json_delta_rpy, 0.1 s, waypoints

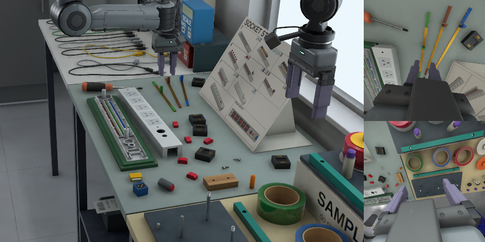R 345 -408 313, 0 0 -100, 0 -100 0, 94. L 314 350 92, 0 0 -100, 100 -6 0, 28. Base. Camera -280 -1317 786, 33 83 -44, 94 -34 5

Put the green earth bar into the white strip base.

{"right": {"position": {"x": 0.3, "y": 0.1, "z": -0.5}}, "left": {"position": {"x": -7.4, "y": 23.8, "z": -20.5}, "rotation": {"roll": 0.1, "pitch": 0.0, "yaw": 2.1}}, "base": {"forward": 0.5, "left": -0.3, "turn_left": 0.0}}
